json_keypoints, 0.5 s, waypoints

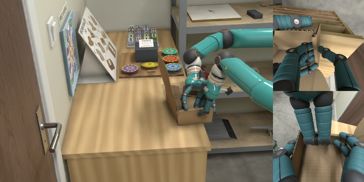R 582 65 55, -3 81 -58, 96 19 21, 98, tips 0 -59 146, 12 62 144, -12 50 147. L 586 89 54, 32 -10 -94, -4 99 -12, 3, tips 0 6 144, 12 -15 146, -12 -14 146. Base. Camera 820 1253 801, 0 -88 -48, -100 2 -4
{"right": {"points": [585.6, -32.5, 124.5, 525.5, 54.1, 42.2, 638.6, 76.1, 67.3], "thumb": [0.0, -58.7, 145.5], "index": [11.5, 62.5, 144.5], "middle": [-11.5, 50.1, 146.7]}, "left": {"points": [547.6, 100.2, 167.3, 585.5, 100.2, 52.9, 586.5, 77.2, 55.5], "thumb": [0.0, 5.9, 144.0], "index": [11.5, -14.9, 145.6], "middle": [-11.5, -13.9, 145.8]}, "base": [0.0, 0.0, 0.000]}

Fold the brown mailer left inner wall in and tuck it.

{"right": {"points": [585.6, -67.9, 156.1, 515.1, 16.2, 73.5, 644.9, 39.7, 94.6], "thumb": [0.0, -68.3, 146.0], "index": [11.5, 68.8, 146.9], "middle": [-11.5, 68.6, 146.9]}, "left": {"points": [550.5, 99.8, 165.5, 586.6, 99.3, 50.6, 587.5, 79.4, 52.8], "thumb": [0.0, -14.3, 132.0], "index": [11.5, -0.9, 140.0], "middle": [-11.5, 3.1, 139.0]}}
